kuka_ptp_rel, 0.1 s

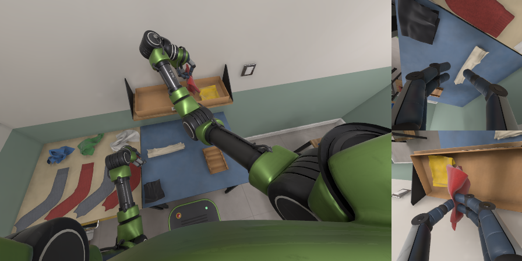R joints -22 55 67 -70 -114 -102, 721 -123 1323, 20 -34 -92, -1 94 -35, 0, tips 0 -12 145, 12 5 146, -12 7 147. L joints 7 -12 116 3 -61 -162, 464 229 991, 8 -24 -97, 94 34 -1, 24, tips 0 21 146, 12 -20 146, -12 -20 146. Torso joints 798. Base. Camera 101 -15 1789, 51 -12 -85, -23 -97 0

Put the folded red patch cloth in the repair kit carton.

R: PTP_REL {A1 0.15, A2 -0.26, A3 -0.83, A4 0.22, A5 0.16, A6 0.87}
L: GRIP(24.2)
